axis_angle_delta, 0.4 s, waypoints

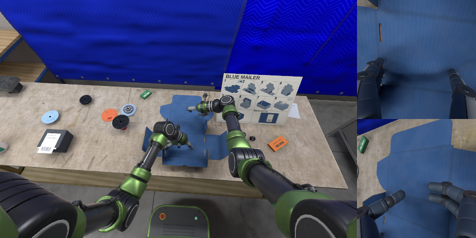R 689 -64 964, 33 40 -85, 15 -92 -37, 40, tips 0 -29 129, 12 28 131, -12 28 130. L 472 20 918, 5 3 -100, 2 -100 -2, 126, tips 0 75 145, 12 -74 147, -12 -74 147. Base. Head 3 57. Camera 105 3 1792, 54 3 -84, 5 -100 0

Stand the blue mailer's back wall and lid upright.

right position: -0.2 0.0 -1.6; rotation: -0.81 -0.54 -0.24 0.5; gripper: 4.0; thumb: 0.0 0.0 0.0; index: 0.0 0.0 0.0; middle: 0.0 0.1 0.0
left position: -0.2 0.0 -1.9; thumb: 0.0 0.1 0.0; index: 0.0 -0.1 0.0; middle: 0.0 0.0 0.0
base: 0.0 0.0 0.0
